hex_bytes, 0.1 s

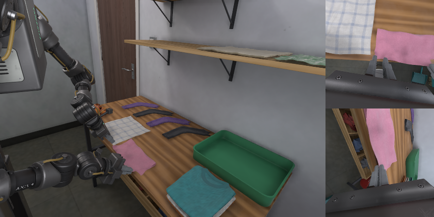R -119 566 574, 59 61 53, 45 -80 40, 2. L -235 515 729, 38 86 33, 54 9 -84, 18. Base. Camera 585, 2 41 91, 100 -5 0

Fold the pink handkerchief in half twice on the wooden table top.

7EE8247F383480880AFFF800800800800800800D6E800800800
